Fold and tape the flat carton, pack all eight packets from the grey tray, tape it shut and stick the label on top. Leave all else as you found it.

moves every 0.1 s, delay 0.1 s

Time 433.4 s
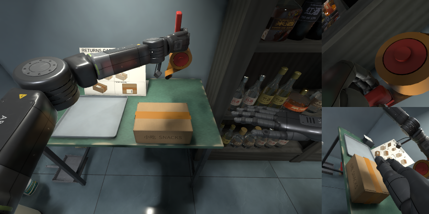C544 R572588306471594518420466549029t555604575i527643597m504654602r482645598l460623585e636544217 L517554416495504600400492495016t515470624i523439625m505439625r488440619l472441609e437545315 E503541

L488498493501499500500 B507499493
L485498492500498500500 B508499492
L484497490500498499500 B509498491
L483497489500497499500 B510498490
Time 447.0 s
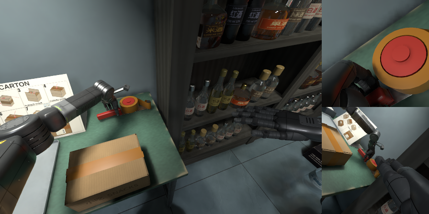C544 R572588306471594518420466549029t555604575i527643597m504654602r482645598l460623585e636544218 L435645391512598485538481409016t516470625i522439624m505440625r488441619l473443608e409579304 E503541

hold
hold
hold
hold
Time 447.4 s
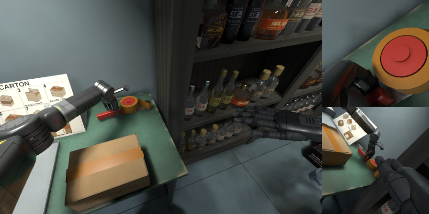C544 R572588306471594518420466549029t555604575i527643597m504654602r482645598l460623585e636544218 L435645391512598485538481409016t516470625i522439624m505440625r488441619l473443608e409579304 E503541

hold
hold
hold
hold
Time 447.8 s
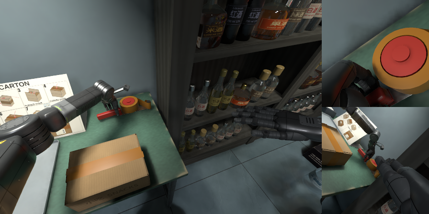C544 R572588306471594518420466549029t555604575i527643597m504654602r482645598l460623585e636544218 L435645391512598485538481409016t516470625i522439624m505440625r488441619l473443608e409579304 E503541

hold
hold
hold
hold
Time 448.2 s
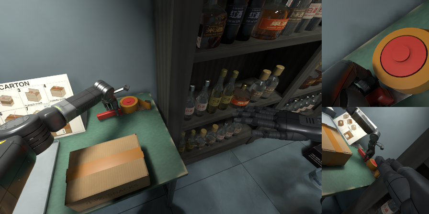C544 R572588306471594518420466549029t555604575i527643597m504654602r482645598l460623585e636544218 L435645391512598485538481409016t516470625i522439624m505440625r488441619l473443608e409579304 E503541

L499499500501500501500t505458479m500508497r500503499l500501500
hold
hold
hold
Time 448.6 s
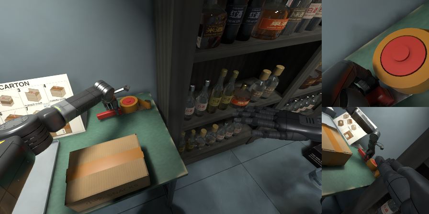C544 R572588306471594518420466549029t555604575i527643597m504654602r482645598l460623585e636544217 L435644391511598486538483409016t516470625i522439624m505439625r488441619l473443609e408579304 E503541

hold
L499499500501500501500
hold
hold
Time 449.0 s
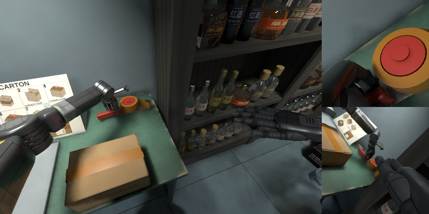C544 R572588306471594518420466549029t555604575i527643597m504654602r482645598l460623585e636544217 L435644391510599486538483409016t516470625i522439624m505439625r488441619l473443609e408579304 E503541

hold
L500499499499500499500t503469488i498513496m500506498r500503499
Lt501491498i499504499m500502500r500501500l500501500
Lt500501500i500499500m500499500r500499500l500499500
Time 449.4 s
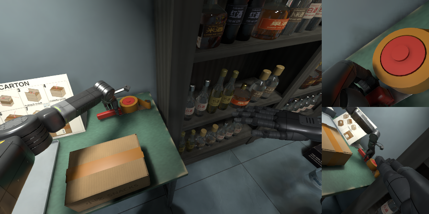C544 R572588306471594518420466549029t555604575i527643597m504654602r482645598l460623585e636544217 L435644391510599487537484409016t516470625i522439624m505439625r488441619l473443609e408579303 E503541

L499500499t500501500i501499500m500499500r500498500l500498500
Lt500501500i501498500m500498500r500497500l500497500
Lt500501500i500498500m500498500r500497500l500497500
Lt500506499i500493500m500494499r500493501l500492500
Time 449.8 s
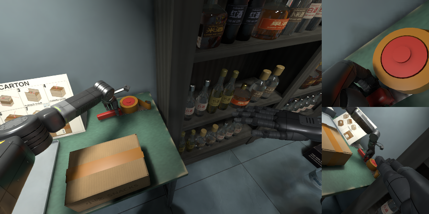C544 R572588306471594518420466549029t555604575i527643597m504654602r482645598l460623585e636544217 L435645391511598486537483409021t516473625i522437625m505437626r488439619l473441609e408579303 E503541

Lt499511499i499487501m500489500r500487502l500489501
Lt499511499i499486501m499487500r500486502l499484501
Lt499506500i499492500r500490501l499487500
Li500498500r500496500
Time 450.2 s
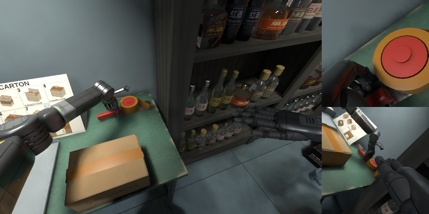C544 R572588306471594518420466549029t555604575i527643597m504654602r482645598l460623585e636544217 L435645391511598486537483409044t515484624i521423626m504425626r488425621l473426610e408579303 E503541

Lr500499500l500496499
L500496500499500499500
L500485499497500498500l500499500
L500472498
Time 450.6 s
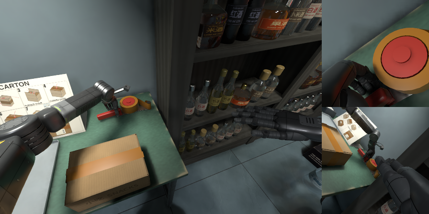C544 R572588306471594518420466549029t555604575i527643597m504654602r482645598l460623585e636544217 L435644391511598485537482409047t515484624i522423626m504423625r488422621l472420609e408578304 E503541

L499461495501501500500
L500454492504502501500
L500450488507503502500
L500450485510504502500t500496500i499504500m500504500r500503500l500504500e471481486
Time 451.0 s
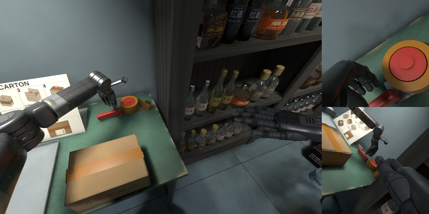C544 R572588306471594518420466549029t555604575i527643597m504654602r482645598l460623585e636544217 L436630389511598486536483408046t515484624i522423626m504423625r488422621l472420609e403573302 E503541

L498456481512505503500t500495500i499506500m500505500r500505500l500506500
L495464477514505504500t500495500m500505500
L493474475516506504500t500495499i500503499m500502499r500503500
L491481474517507504500t501483496i500509498m500505499
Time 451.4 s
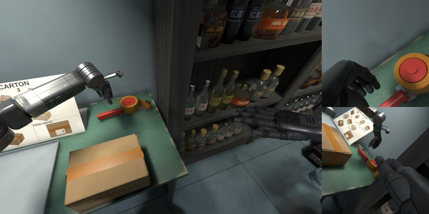C544 R572588306471594518420466549029t555604575i527643597m504654602r482645598l460623585e636544217 L435612383506600503531501405038t515480624i521428626m504427625r488427621l472425609e391567295 E503541

L491484472518507504500t500496500i500502500m500501500
L491485472518507505500t501489498i500506499m500504499
L490485472518507505500t500508502i500495501m500498501
L490485473518507504500t500507501
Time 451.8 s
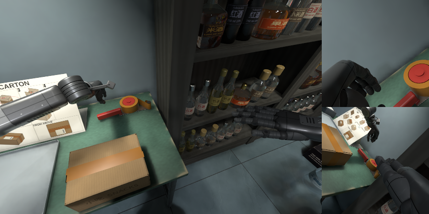C544 R572588306471594518420466549029t555604575i527643597m504654602r482645598l460623585e636544217 L431604372500595530519530407022t516469623i521434624m504431624r488428621l472426609e376566278 E503541

L490485473518507504500m500498501
L491486473518507505500
L490486473518507505500
L491487476517507504500
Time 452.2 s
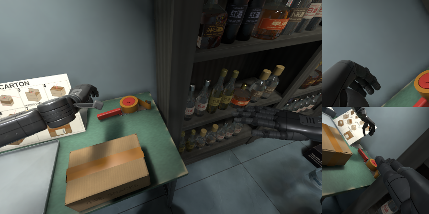C544 R572588306471594518420466549029t555604575i527643597m504654602r482645598l460623585e636544218 L427597362498584554508554416033t515477624i521429625m504429626r488428621l472426609e368564262 E503541

L495492485510505502500
hold
L500500501500500500500
hold
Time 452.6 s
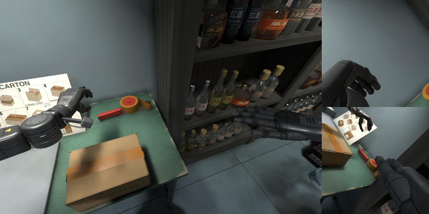C544 R572588306471594518420466549029t555604575i527643597m504654602r482645598l460623585e636544218 L425594357499577564501564423034t515477624i521429625m504429626r488428621l472426609e366563257 E503541

hold
hold
hold
hold
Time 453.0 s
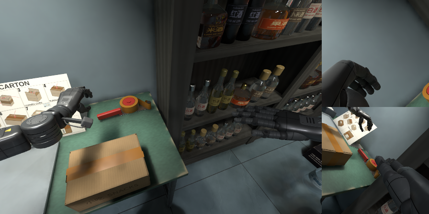C544 R572588306471594518420466549029t555604575i527643597m504654602r482645598l460623585e636544218 L425594357499577564502564423034t515477624i521429625m504429626r488428621l472426609e366563257 E503541

hold
hold
hold
hold
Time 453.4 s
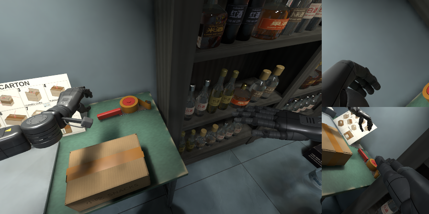C544 R572588306471594518420466549029t555604575i527643597m504654602r482645598l460623585e636544218 L425594357499577564502564423034t515477624i521429625m504429626r488428621l472426609e366563257 E503541

hold
B498504502
B494511506
B489520510
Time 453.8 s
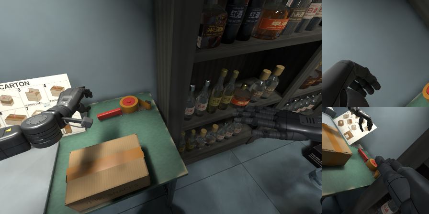C544 R572588306471594518420466549029t555604575i527643597m504654602r482645598l460623585e636544217 L425594357499577564501564423034t515477624i521429625m504429626r488428621l472426609e365563256 E503541

B485529515
B480537519
B476544523
B472550526
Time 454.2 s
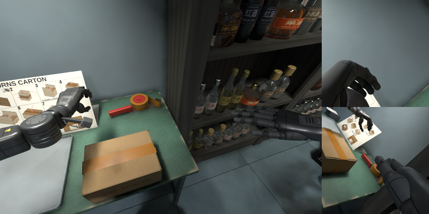C544 R572588306471594518420466549029t555604575i527643597m504654602r482645598l460623585e636544217 L424594357499577564502564423034t515477624i521429625m504429626r488428621l472426609e365562256 E503541

B469555529
B467559531
B466562533
B465563534
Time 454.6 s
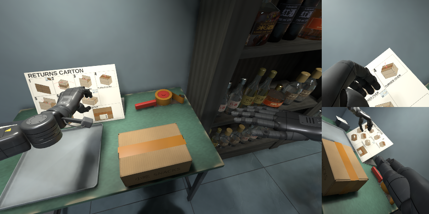C544 R572588306471594518420466549029t555604575i527643597m504654602r482645598l460623585e636544217 L425594357499577564502564423034t515477624i521429625m504429626r488428621l472426609e365563256 E503541

B465563534
B465563533
B466561532
B468557530
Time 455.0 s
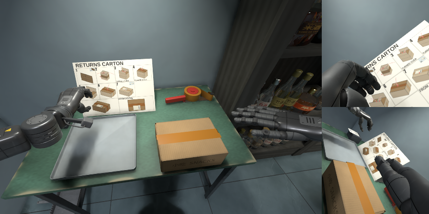C544 R572588306471594518420466549029t555604575i527643597m504654602r482645598l460623585e637544217 L425594357499577564502564423034t515477624i521429625m504429626r488428621l472426609e366563256 E503541

B471552528
B474546524
B478539520
B483532517
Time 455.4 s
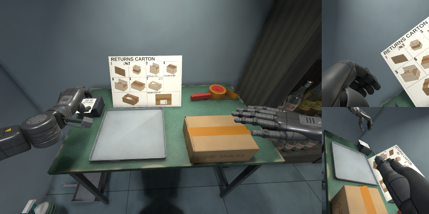C544 R573588306471594518420466549029t555604575i527643597m504654602r482645598l460623585e636544218 L426595357499577564502564423034t515477624i521429625m504429626r488428621l472426609e365563255 E503541

B488524513
B492515508
hold
hold
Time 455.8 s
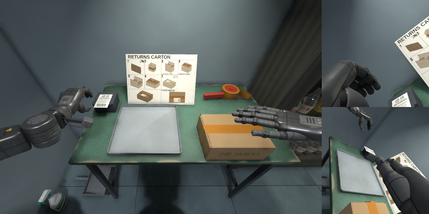C544 R573588306471594518420466549029t555604575i527643597m504654602r482645598l460623585e638544218 L426595357499577564502564423034t515477624i521429625m504429626r488428621l472426609e367563257 E503541

hold
hold
hold
hold
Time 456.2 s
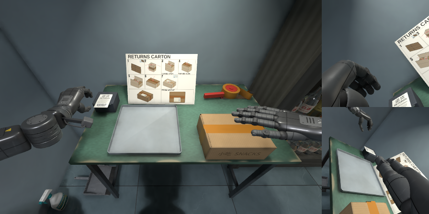C544 R572588306471594518420466549029t555604575i527643597m504654602r482645598l460623585e636544217 L425594357499577564501564423034t515477624i521429625m504429626r488428621l472426609e365563256 E503541

hold
hold
hold
hold
